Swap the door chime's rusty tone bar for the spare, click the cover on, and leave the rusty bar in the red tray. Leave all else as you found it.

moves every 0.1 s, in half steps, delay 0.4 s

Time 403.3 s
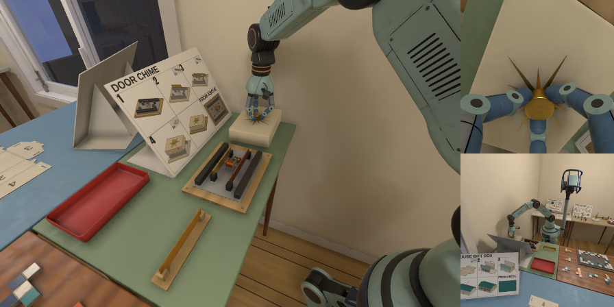C539 R523594419500600500409500541018t500486645i515509646m484510646e552496345

R502500499
hold
R500502500
R500506500
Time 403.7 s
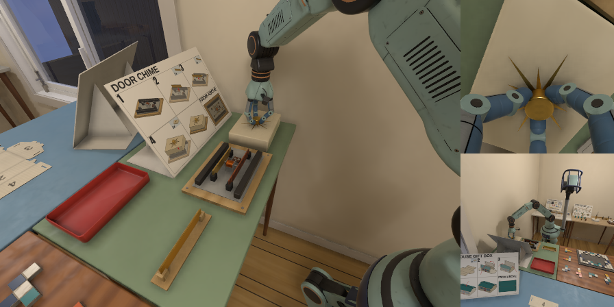C539 R522598419500600500409500541018t500486645i515509646m484510646e551497346

R500498500
Rt500531478i459478461m540477462
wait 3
R500500500
Rt500524485i466482474m533481474
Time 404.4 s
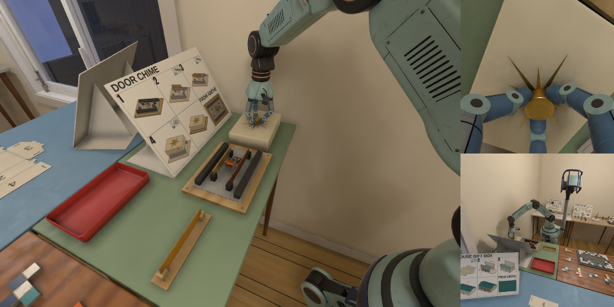C539 R523598419500600500409500541018t500486645i515509646m484510646e552497346

Rt500509496i487493494m513493494
R500498500t500499500i501500500m499500500
Rt500497500i502501500m498501500
Rt500496500i504502500m496502500
Rt500488500i508505500m491505500
Ri508505499m491505500
Ri505503500m496502500
